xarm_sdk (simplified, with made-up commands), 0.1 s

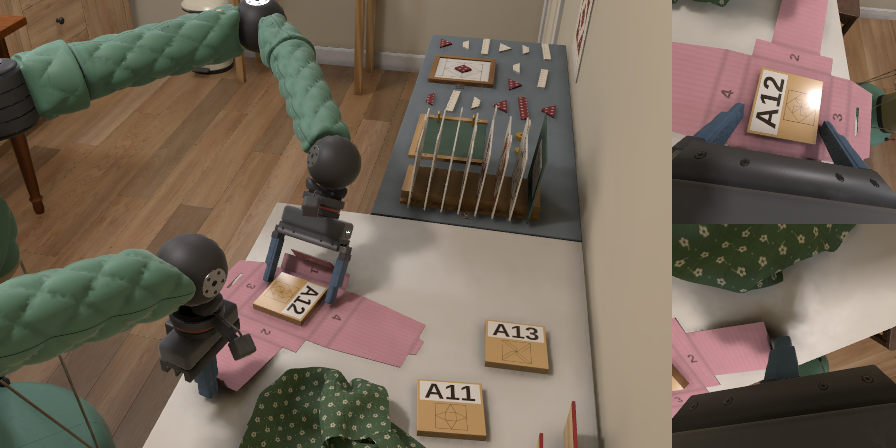R 686 -73 21, -1 0 -100, -11 -99 1, 0. L 714 176 17, -6 -58 -82, -99 11 0, 106. Camera 1096 -619 765, -30 76 -58, 93 37 0
right.set_servo_cartesian([686.3, -72.9, 21.0, 179.7, 0.4, -6.0])
right.set_gripper_position(0)
left.set_servo_cartesian([713.5, 176.0, 16.7, -179.9, -35.4, -96.5])
left.set_gripper_position(823)

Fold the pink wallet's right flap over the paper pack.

right.set_servo_cartesian([687.3, -66.9, 14.6, 179.7, 0.4, -6.0])
right.set_gripper_position(1)
left.set_servo_cartesian([713.2, 175.2, 11.2, -179.8, -35.2, -96.5])
left.set_gripper_position(822)
